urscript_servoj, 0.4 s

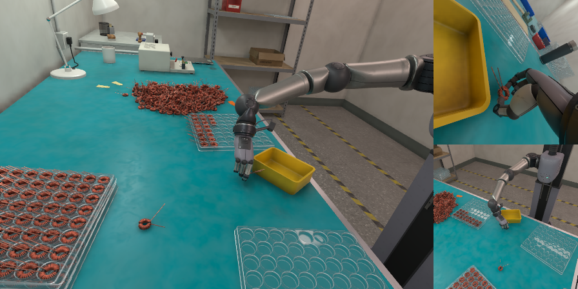R joints 82 19 71 34 -37 -59 -80, 628 -90 16, 0 0 -100, 23 97 0, 13, tips 14 21 91, 14 56 92, 6 37 55, -9 35 49. Torso joints 703. Camera 861 469 449, -22 -84 -49, -98 19 11
servoj([1.4326, 0.3402, 1.2332, 0.6018, -0.6493, -1.0272, -1.3907])
rq_move(215)
set_thumb([0.014, 0.021, 0.091])
set_index([0.014, 0.056, 0.092])
set_middle([0.006, 0.037, 0.055])
set_ring([-0.009, 0.035, 0.049])
set_torso([0.703])

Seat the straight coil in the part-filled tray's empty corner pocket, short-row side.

servoj([1.6265, 0.6107, 1.2002, 0.9633, -0.7396, -0.9615, -1.1313])
rq_move(255)
set_thumb([0.014, 0.024, 0.089])
set_index([0.014, 0.051, 0.090])
set_middle([0.006, 0.037, 0.054])
set_ring([-0.009, 0.036, 0.048])
set_torso([0.700])
